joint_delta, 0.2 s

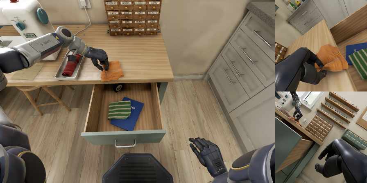R joints 62 -36 27 107 96 -106 -107, 225 -240 170, 70 25 -67, 63 23 75, 6, tips 16 32 124, 16 61 125, 6 43 75, -10 40 66, -21 39 59. L joints 36 90 -108 50 -35 64 99, 603 189 252, 1 -9 -100, -20 98 -9, 0, tips 17 -39 123, 18 -55 124, 7 -45 63, -10 -43 56, -22 -42 51. Torso joints 427. Base. Head 0 55. Camera 104 1 744, 57 0 -82, 0 -100 0

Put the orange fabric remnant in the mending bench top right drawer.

R500500500500500500500501t500500500i500500500m500500500r500500500l500500500 L504512503509502504509500t500485494i501514494m500500500r500500500l501501501
